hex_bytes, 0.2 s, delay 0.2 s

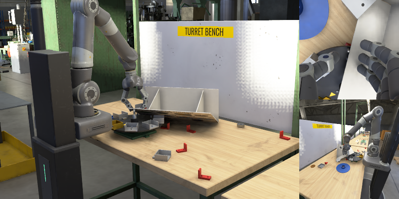R -85 485 1887, 13 99 -1, 99 -13 -4, 39, tips 0 -32 176, 30 31 178, 0 30 178, -30 30 178. Base. Camera 1450, -1 23 97, 100 3 0

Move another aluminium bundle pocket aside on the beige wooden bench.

93A8F47C083F7E58DA910800800800800800800800800800800800800800800800
